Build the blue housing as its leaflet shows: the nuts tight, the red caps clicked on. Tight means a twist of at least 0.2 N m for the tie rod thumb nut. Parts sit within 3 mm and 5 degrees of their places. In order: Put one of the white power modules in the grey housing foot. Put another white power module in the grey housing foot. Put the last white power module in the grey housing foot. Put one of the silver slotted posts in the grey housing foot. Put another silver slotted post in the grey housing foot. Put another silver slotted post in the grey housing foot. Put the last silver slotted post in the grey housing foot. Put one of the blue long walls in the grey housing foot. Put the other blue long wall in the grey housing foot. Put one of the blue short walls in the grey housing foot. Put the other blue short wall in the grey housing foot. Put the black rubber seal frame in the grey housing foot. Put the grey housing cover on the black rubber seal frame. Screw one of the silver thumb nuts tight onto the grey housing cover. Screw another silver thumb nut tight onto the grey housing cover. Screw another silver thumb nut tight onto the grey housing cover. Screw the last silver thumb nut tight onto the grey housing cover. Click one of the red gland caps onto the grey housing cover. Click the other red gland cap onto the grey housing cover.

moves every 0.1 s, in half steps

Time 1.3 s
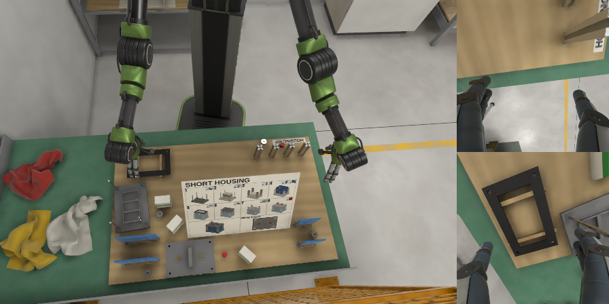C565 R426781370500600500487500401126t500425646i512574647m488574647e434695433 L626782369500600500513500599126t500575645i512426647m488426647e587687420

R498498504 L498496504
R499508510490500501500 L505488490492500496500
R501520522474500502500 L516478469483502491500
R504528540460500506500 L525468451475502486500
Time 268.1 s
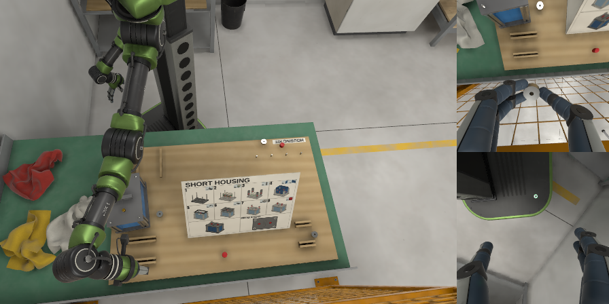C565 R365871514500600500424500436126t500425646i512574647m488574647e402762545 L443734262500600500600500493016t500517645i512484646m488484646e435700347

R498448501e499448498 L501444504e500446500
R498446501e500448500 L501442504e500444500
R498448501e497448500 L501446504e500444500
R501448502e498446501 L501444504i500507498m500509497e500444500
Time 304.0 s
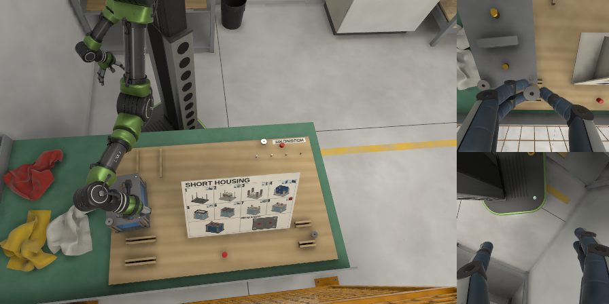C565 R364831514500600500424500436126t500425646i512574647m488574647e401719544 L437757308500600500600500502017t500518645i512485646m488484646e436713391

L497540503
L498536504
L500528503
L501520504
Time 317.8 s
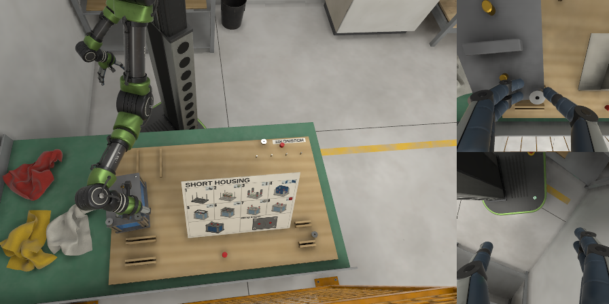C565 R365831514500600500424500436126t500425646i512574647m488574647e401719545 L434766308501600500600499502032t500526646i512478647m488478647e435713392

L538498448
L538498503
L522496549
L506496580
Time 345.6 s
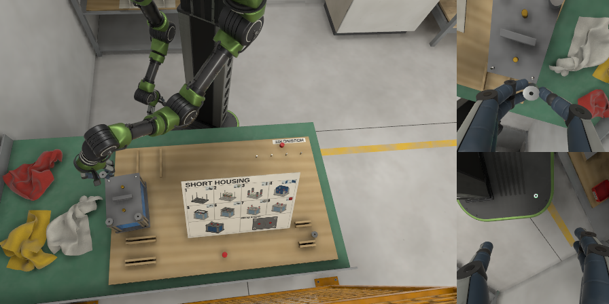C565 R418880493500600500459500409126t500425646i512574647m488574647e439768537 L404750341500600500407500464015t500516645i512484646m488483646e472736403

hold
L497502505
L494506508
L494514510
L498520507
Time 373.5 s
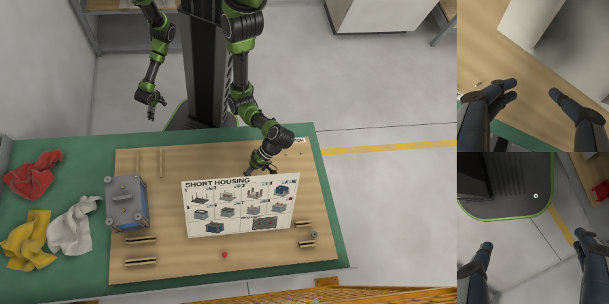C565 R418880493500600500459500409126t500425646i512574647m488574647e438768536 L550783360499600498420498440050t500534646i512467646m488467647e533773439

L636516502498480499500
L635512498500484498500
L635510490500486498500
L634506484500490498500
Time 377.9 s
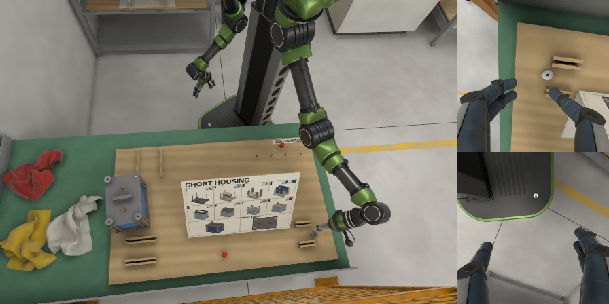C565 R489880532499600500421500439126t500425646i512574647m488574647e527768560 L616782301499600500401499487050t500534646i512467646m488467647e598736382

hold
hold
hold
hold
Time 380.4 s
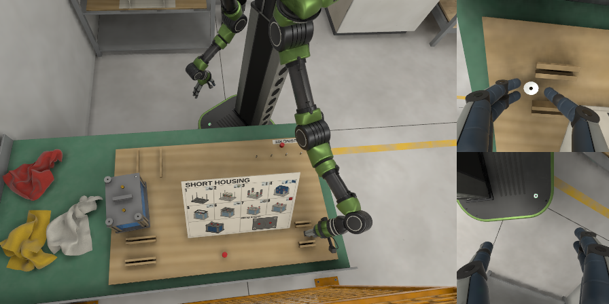C565 R489880532500600500421500439126t500425646i512574647m488574647e527768561 L607797298499600500400499490035t500526646i512474646m488474647e594735380

L500520503t500494500i500505500m500505500
L500512503t500494500i500505500m500505500
L500506503t500494500i500505500m500505500
Lt500494500i500505500m500505500
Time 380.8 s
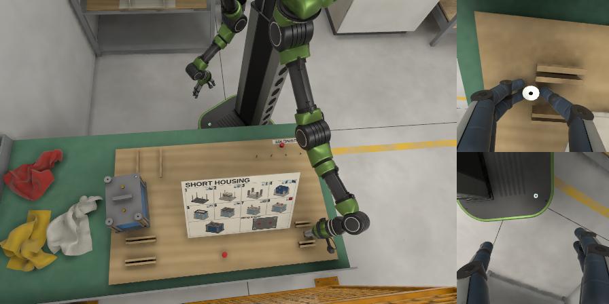C565 R489880532500600500421500439126t500425646i512574647m488574647e527768561 L607800298499600500400499490023t500519646i512479646m488480647e594734380

Lt500494500i500505500m500505500
Lt500498499i500505500m500501499
Li500502500m500500499
Lt500493497i500502499m500505498
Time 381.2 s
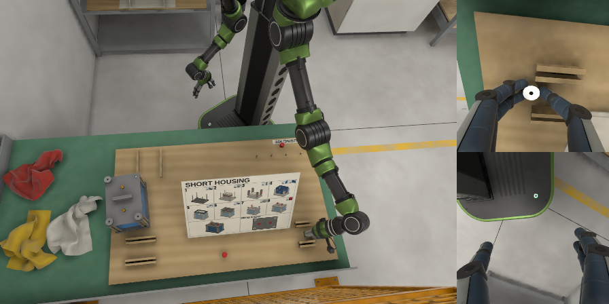C565 R489880532500600500421500439126t500425646i512574647m488574647e527768561 L607800298499600500400499490019t500518646i512483647m488481647e594734380

Lt500489496i500505498m500508498
Lt500488496i500506498m500509498
Lt500488496i500507497m500509497
Lm500510497
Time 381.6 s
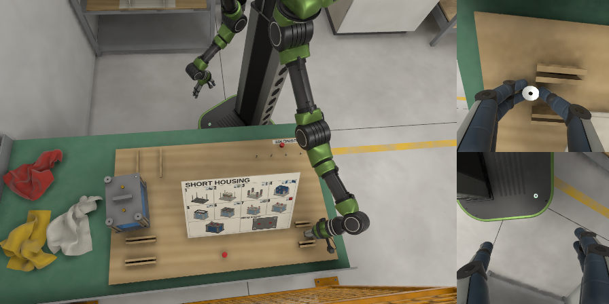C565 R489880532500600500421500439126t500425646i512574647m488574647e527768561 L607800298500600500400500490016t500515645i512483646m488482647e594734380

Li500508497
L500492503
L498462504
L491428508499496499500
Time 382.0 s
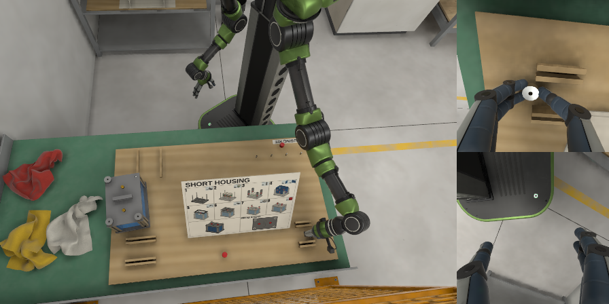C565 R489880532500600500421500439126t500425646i512574647m488574647e527768561 L608799298500600500400500490016t500515645i512483646m488482647e594735380

L469402519497490500500
L445396535496482501500
L426398549496476504500
L416402556496474504500
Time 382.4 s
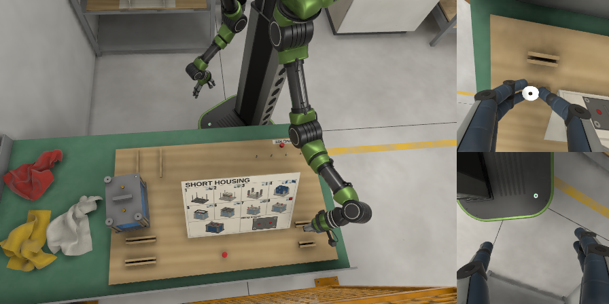C565 R489880532500600500421500439126t500425646i512574647m488574647e527768561 L600782302500600497402499482016t500515645i512483646m488482647e589745386

L410408555497472505500
L406412554497472505500
L402414552497474505500
L398416548496476504500
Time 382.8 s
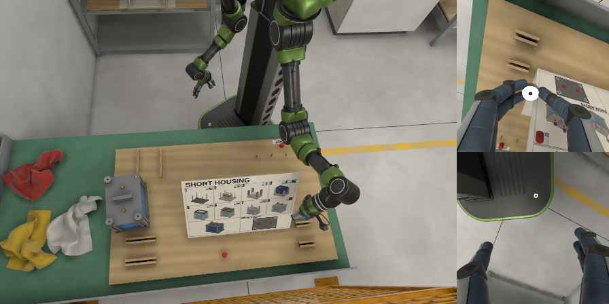C565 R489880532500600500421500439126t500425646i512574647m488574647e527768561 L585767311498600494406496466016t500515645i512483646m488482647e582753393

L391422540497480503500
L386430531500484503500
L380438524503488503500
L377442518504490502500
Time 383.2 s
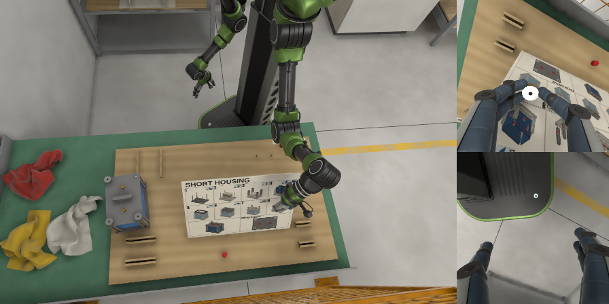C565 R489880532500600500421500439126t500425646i512574647m488574647e527768561 L565754316497600493410495456016t500515645i512483646m488482647e574755394

L374446515
L372448515503496500500
L372450515503498500500
L373450516503498500500
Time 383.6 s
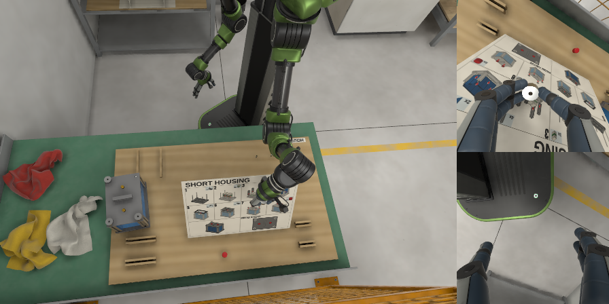C565 R489880532500600500421500439126t500425646i512574647m488574647e527768561 L543746318498600495412496453016t500515645i512483646m488482647e563752390

L374450515
L373450516503500500500
L374448518
L374448521503502500500
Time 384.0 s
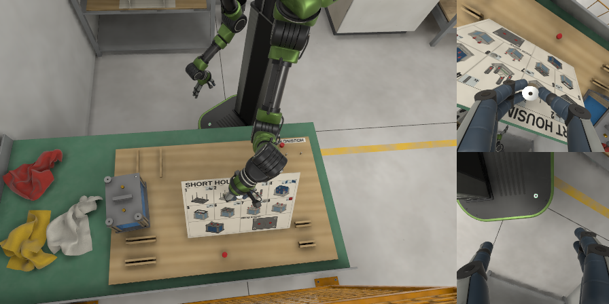C565 R489880532500600500421500439126t500425646i512574647m488574647e527768561 L521738321498600497412497453016t500515645i512483646m488482647e551747386

L374448523501504499500
L375450528501504499500
L375458533501504499500
L373466537501504499500
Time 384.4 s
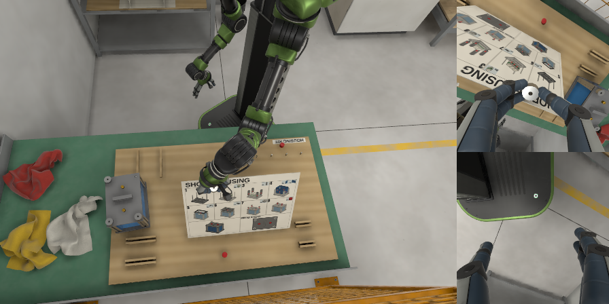C565 R489880532500600500421500439126t500425646i512574647m488574647e527768561 L499729325499600498411499455016t500515645i512483646m488482647e537740384

L373476543500506500500
L372486546500506500500
L372500546501506501500
L374512545
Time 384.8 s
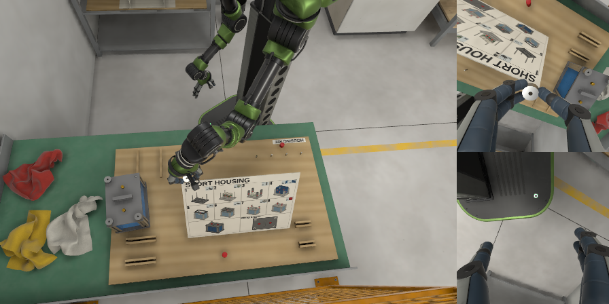C565 R489880532500600500421500439126t500425646i512574647m488574647e527768561 L477727332500600499409500458016t500515645i512483646m488482647e524736387

L375528543500504500500
L378538543500506500500
L378546541
L380548539499506501500
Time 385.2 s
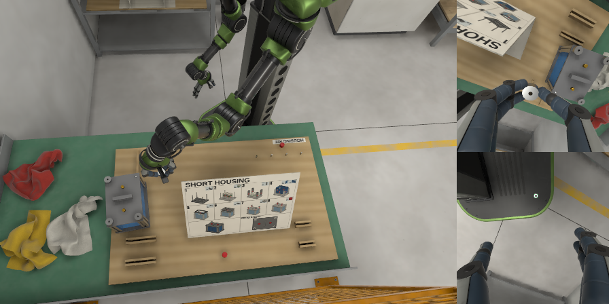C565 R489880532500600500421500439126t500425646i512574647m488574647e527768561 L455733339500600500408500460016t500515645i512483646m488482647e514734394

L384554538
L389556537499504501500
L400560532500504500500t500490497m500511497
L416560526
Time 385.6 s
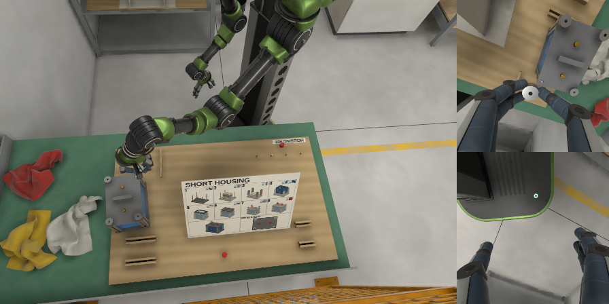C565 R489880532500600500421500439126t500425646i512574647m488574647e527768561 L436743345501600500407501463016t500515645i512483646m488482647e507733400

L442558519500504503500
L467554511
L487540506
L497526503
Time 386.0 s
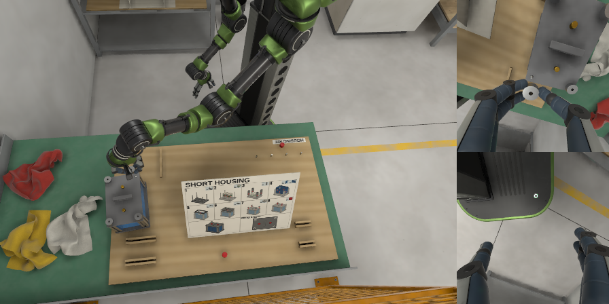C565 R489880532500600500421500439126t500425646i512574647m488574647e527768561 L427753347500600500407500464016t500516646i512483646m488482647e505733403

L501516501
hold
L503504500
L503502500
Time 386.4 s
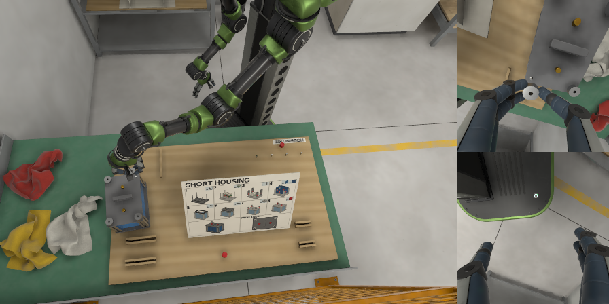C565 R489880532500600500421500439126t500425646i512574647m488574647e527768561 L427755347500600500407500464016t500516646i512483646m488482647e505734403

hold
hold
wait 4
L504498502
hold
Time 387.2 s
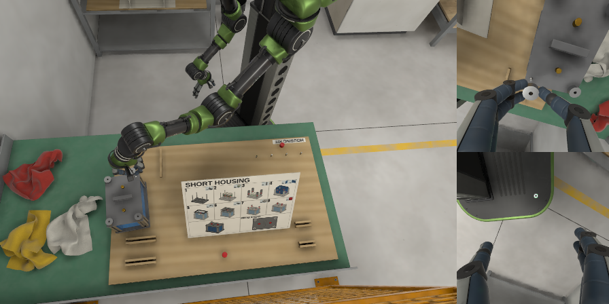C565 R489880532500600500421500439126t500425646i512574647m488574647e527768561 L427755347500600500407500464016t500516646i512483646m488482647e506735403

hold
hold
L501512501
L501528501
L501538501
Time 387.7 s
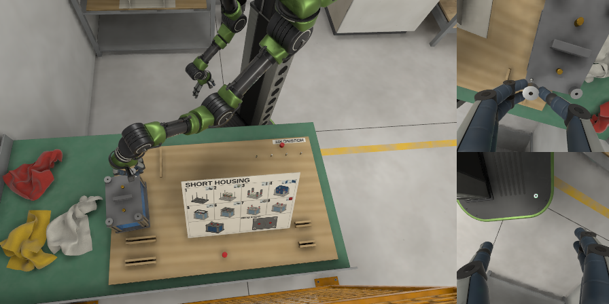C565 R489880532500600500421500439126t500425646i512574647m488574647e527768561 L428757347500600500407500464016t500516646i512483646m488482647e506735403

L503538500
L504528502
L504520502
L501512501
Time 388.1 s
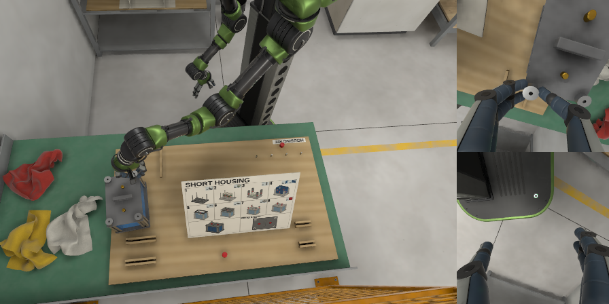C565 R489880532500600500421500439126t500425646i512574647m488574647e527768561 L428763347500600500407500464016t500516646i512483646m488482647e507738404

L501510501
L501508501
L501506501
L501504501
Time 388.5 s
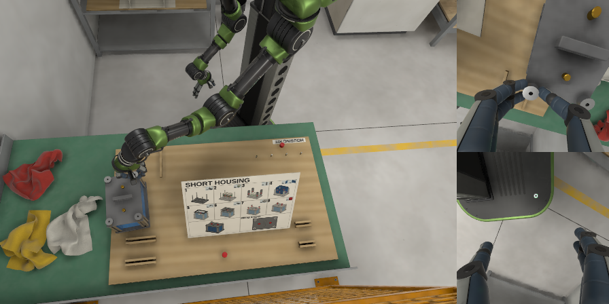C565 R489880532500600500421500439126t500425646i512574647m488574647e527768561 L428765347500600500407500464016t500516646i512483646m488482647e508738405

L501504501
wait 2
L503498503t500492497i500506498m500508497
L501498501t500497499i500502499m500503499
L496498498t500501500i500499500m500499500
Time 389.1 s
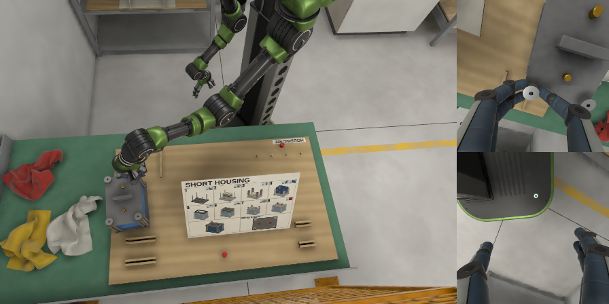C565 R489880532500600500421500439126t500425646i512574647m488574647e527768561 L428765347500600500407500464017t500517646i512483646m488482647e508738405

L491498492t500502500i500498500m500498500
L498498470499500499500t500503500i500497500m500497500
L511498453t500505500i500497500m500497500
L529498466t500506500i500496500m500499499
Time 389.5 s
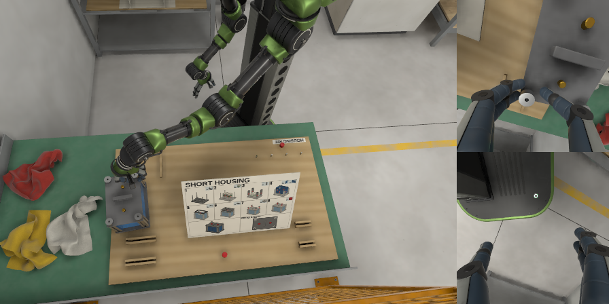C565 R489880532500600500421500439126t500425646i512574647m488574647e527768561 L428765342501600500407501464027t500520646i512479646m488473648e507735402

L538498507i500498500m500503498
L521498554m500503499
L494496580
L460496570
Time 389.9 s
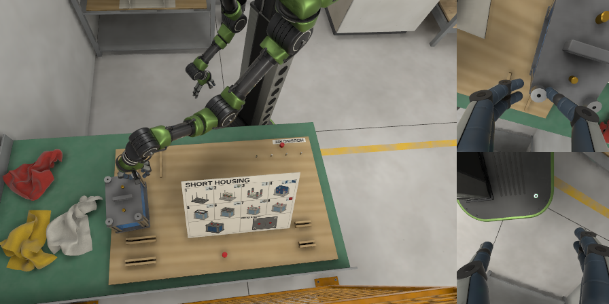C565 R489880532500600500421500439126t500425646i512574647m488574647e527768561 L430765349500600499407500464034t500528647i512477646m488477646e510741406

L446500542t500495498
L465498491t500496499
L497498452
L521498428t500500501
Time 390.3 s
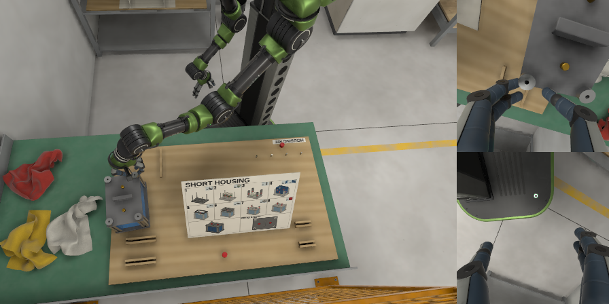C565 R489880532500600500421500439126t500425646i512574647m488574647e527768561 L425765349501600500407501464032t500523645i512472647m488477646e506737406

L533498423t500501500
L539498460501500501500i500507499
L541500504i500502500m500506499
L521500557
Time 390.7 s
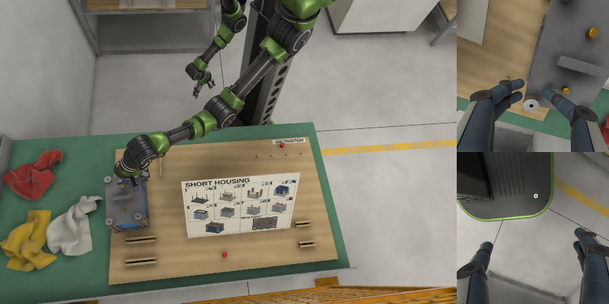C565 R489880532500600500421500439126t500425646i512574647m488574647e527768561 L431766343500600500407500464030t500524645i512478646m488477647e509737402

L492498582
L462496568
L447498539t500495499
L467498489
